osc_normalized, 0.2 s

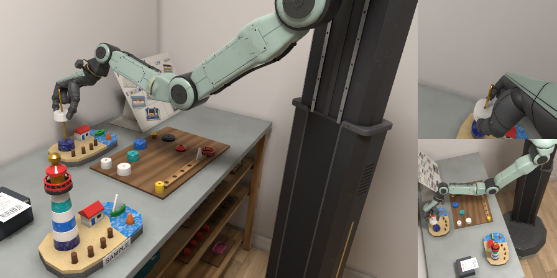R 487 -660 173, 37 17 -91, 43 -90 1, 30, tips 19 21 149, 19 86 150, 8 54 76, -14 52 68. Base. Camera 692 549 634, -51 -74 -43, -84 54 6

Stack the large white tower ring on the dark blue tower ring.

[0.002, -0.002, -0.200, 0.000, 0.000, 0.000, 0.75, 0.000, 0.000, 0.000, 0.000, 0.000, 0.000, 0.000, 0.000, 0.000, 0.000, 0.000, 0.000, 0.000, 0.000, 0.000]
